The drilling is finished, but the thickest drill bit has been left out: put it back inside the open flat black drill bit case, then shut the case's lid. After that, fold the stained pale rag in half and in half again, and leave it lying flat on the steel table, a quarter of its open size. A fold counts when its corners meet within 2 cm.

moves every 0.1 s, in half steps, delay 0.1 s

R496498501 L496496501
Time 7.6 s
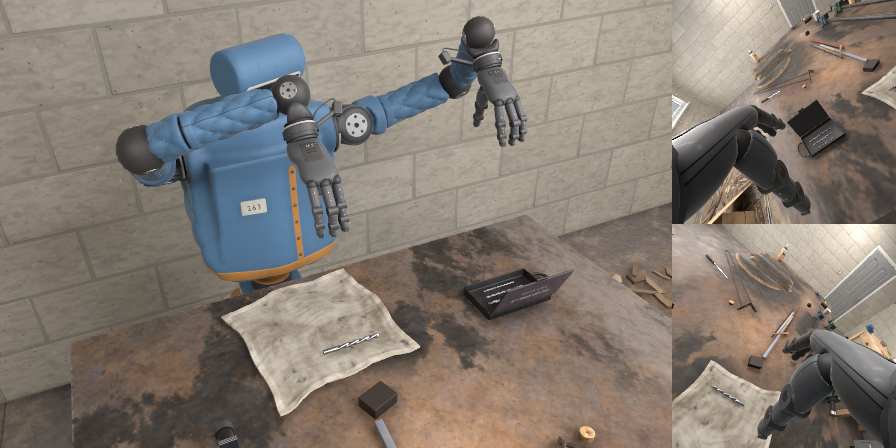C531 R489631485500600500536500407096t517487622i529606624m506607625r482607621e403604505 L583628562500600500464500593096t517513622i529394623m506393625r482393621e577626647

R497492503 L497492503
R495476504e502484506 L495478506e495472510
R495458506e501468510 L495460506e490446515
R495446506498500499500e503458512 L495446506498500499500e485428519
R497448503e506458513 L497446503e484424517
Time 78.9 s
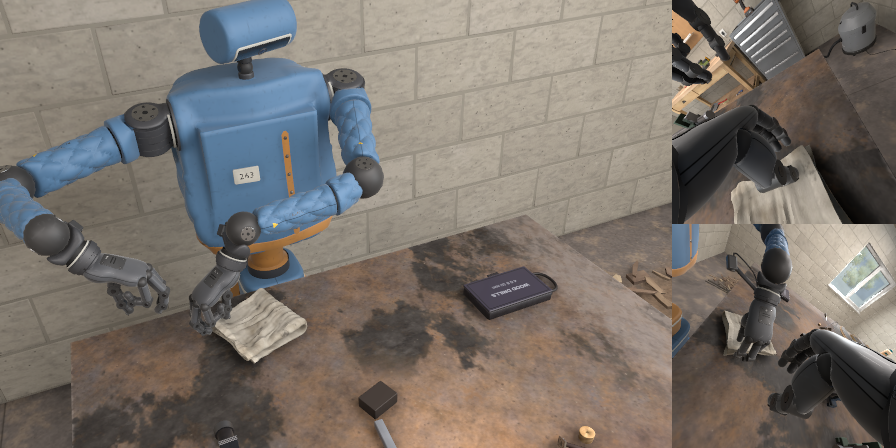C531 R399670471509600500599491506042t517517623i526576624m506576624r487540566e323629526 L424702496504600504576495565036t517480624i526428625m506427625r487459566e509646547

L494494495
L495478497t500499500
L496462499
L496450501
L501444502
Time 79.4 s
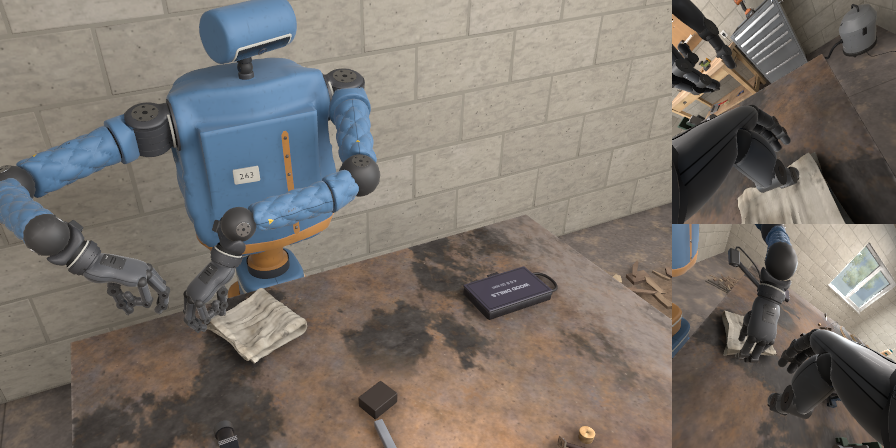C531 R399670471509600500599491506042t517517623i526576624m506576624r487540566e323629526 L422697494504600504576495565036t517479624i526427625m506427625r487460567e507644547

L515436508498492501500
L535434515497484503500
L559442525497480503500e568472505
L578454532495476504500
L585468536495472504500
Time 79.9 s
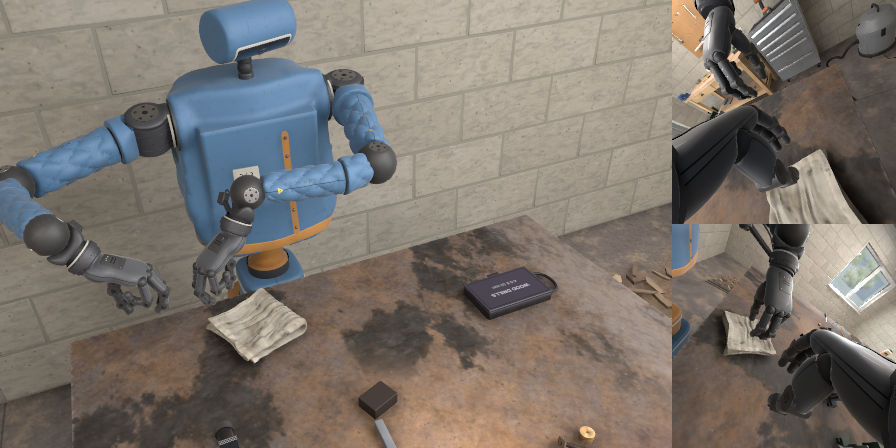C531 R399670471509600500599491506042t517517623i526576624m506576624r487540566e323629526 L431681498502600501567498574036t517479624i526427625m506427625r487460567e516636546

L588478537495470504500
L588482537495468504500
L590484537495468504500e575498537
L590484537497470503500e572496540
L588484537496472501500e568496543
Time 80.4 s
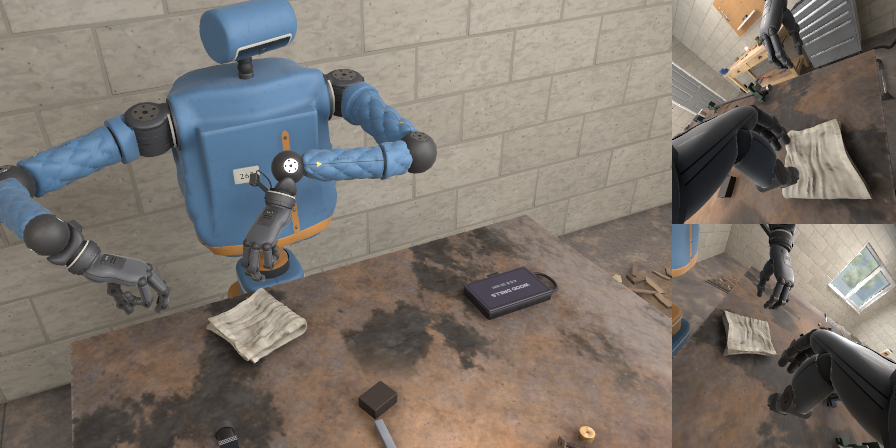C531 R399670471509600500599491506042t517517623i526576624m506576624r487540566e323629526 L455676507498600495543505590036t517479624i526427625m506427625r487460567e539635555

L583486536496476501500e565498546
L576486532496480501500
L557490525498486501500
L538492516500492500500
L519496509
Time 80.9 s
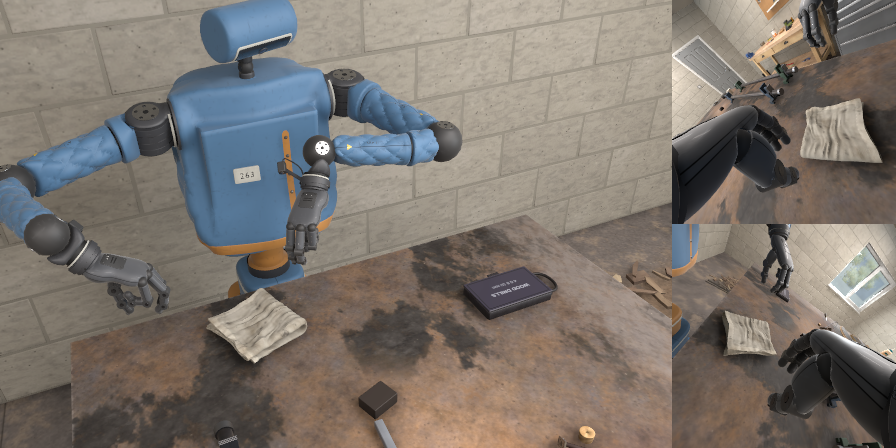C531 R399670472509600500599491506042t517517623i526576624m506576624r487540566e323629526 L474673515498600491526509596036t517479624i526427625m506427625r487460567e556635566

hold
hold
hold
hold
hold
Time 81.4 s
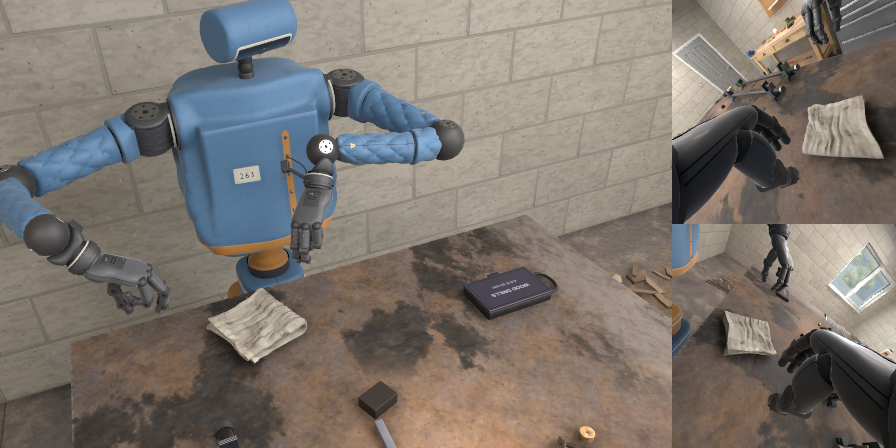C531 R399670471509600500599491506042t517517623i526576624m506576624r487540566e323629526 L475672515498600492525508596036t517479624i526427625m506427625r487460567e557635568

hold
hold
hold
hold
hold
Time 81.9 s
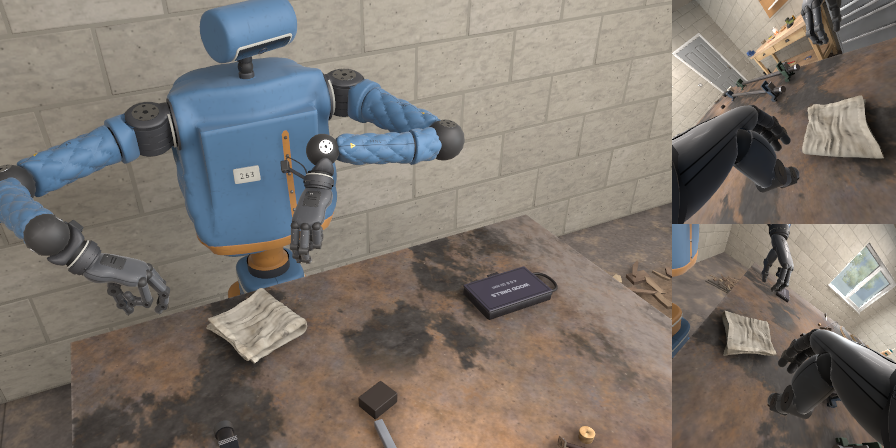C531 R399670471509600500599491506042t517517623i526576624m506576624r487540566e323629526 L475672515498600492525508596036t517479624i526427625m506427625r487460567e557635568

done
